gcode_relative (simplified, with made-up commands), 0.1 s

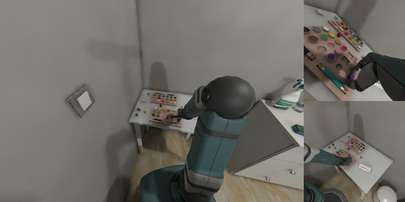R 477 -126 30, 0 0 -100, 95 -32 0, 14, tips 15 26 124, 15 67 125, 6 44 67. Base. Camera 22 160 687, 72 -11 -68, -15 -99 0

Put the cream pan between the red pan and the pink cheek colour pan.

G91 G1 X-0.1 Y0.0 Z3.1
